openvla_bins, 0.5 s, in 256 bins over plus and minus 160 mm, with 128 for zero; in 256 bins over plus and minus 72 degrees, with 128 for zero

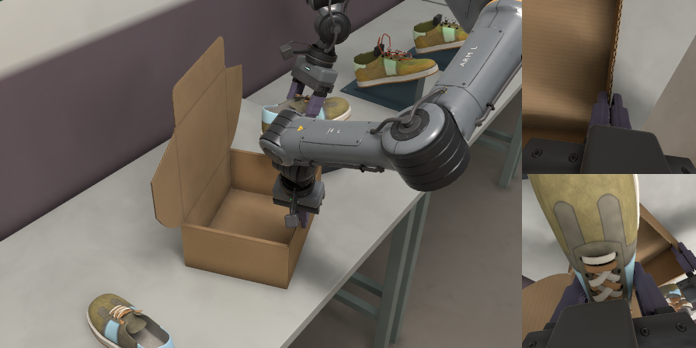R 87 -136 1353, -31 87 38, 54 49 -68, 59. L 85 96 1261, 11 60 80, 94 21 -28, 6. Base. Camera 930, 0 -81 -59

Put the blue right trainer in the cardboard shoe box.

111 124 112 126 117 125 135 138 101 164 128 121 122 10 128 128 128
